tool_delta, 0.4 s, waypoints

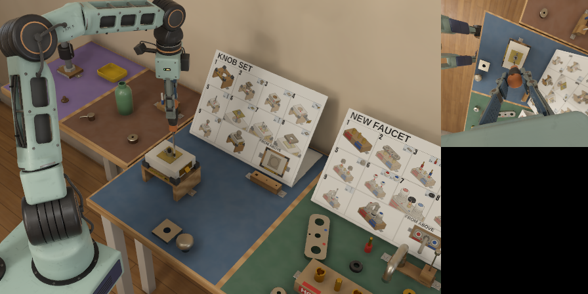R -126 867 1142, -2 100 -1, 6 1 100, 31. Base. Camera 1963, 1 66 75, 100 -1 0

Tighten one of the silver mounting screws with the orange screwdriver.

R495502503500501611469 B500500500
